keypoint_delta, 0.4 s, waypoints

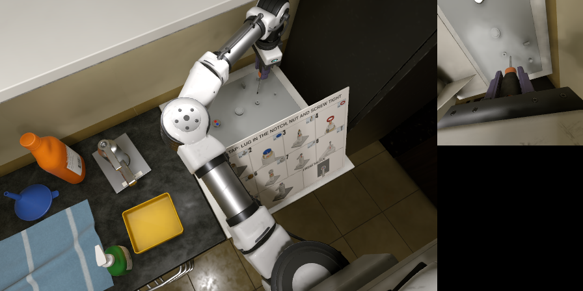R 125 707 546, 2 100 -1, -35 2 94, 32. Base. Camera 871, -1 92 38, 100 1 0

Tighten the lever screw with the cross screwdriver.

R414455454499499511502499491
